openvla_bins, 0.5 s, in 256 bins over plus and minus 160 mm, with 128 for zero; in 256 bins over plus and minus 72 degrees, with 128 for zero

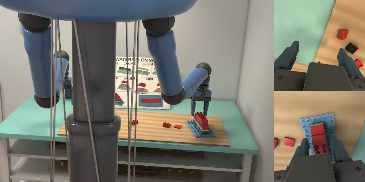R 312 110 1918, -4 95 31, 99 0 13, 53. L -371 54 1895, -4 95 31, 100 2 6, 94. Base. Camera 767, 4 -95 -31

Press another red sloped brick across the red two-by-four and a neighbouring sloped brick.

128 105 121 128 128 128 145 128 128 128 128 128 128 255 128 128 128
